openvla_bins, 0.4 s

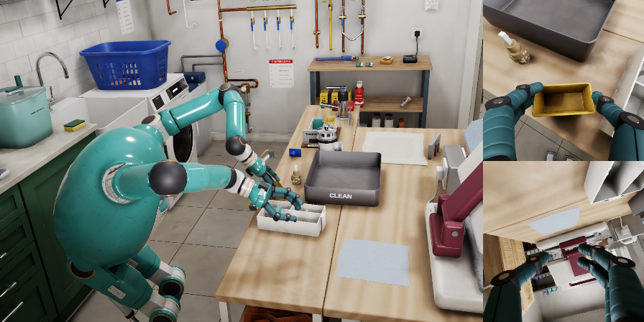R 162 151 1473, 90 43 -4, 33 -61 72, 43, tips 0 -31 145, 12 30 147, -12 29 146. L 132 91 1808, 65 62 44, 17 45 -88, 80, tips 0 52 146, 12 -39 147, -12 -52 147. Base. Camera 899, -8 -91 -41

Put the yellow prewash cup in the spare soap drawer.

128 128 128 128 128 128 88 128 128 128 128 128 128 128 128 128 125 102 107 132 166 145 130 128 128 128 128 129 128 128 127 128 128 128 128
